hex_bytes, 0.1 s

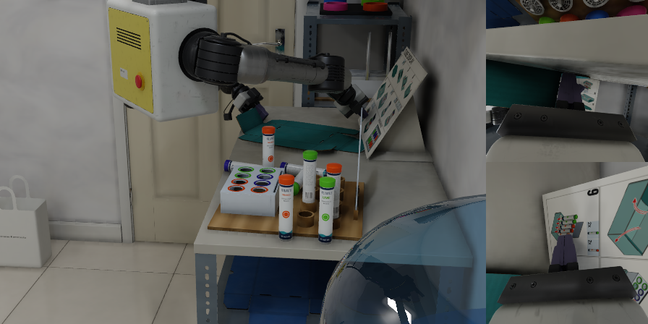R 399 610 2195, 61 64 47, 72 -69 2, 0. L 66 642 2266, 66 62 -42, 54 0 84, 0. Base. Camera 1528, 0 34 94, 100 0 0

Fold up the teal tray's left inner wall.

7FA803801800800800F25800800800800800800FFF800800800
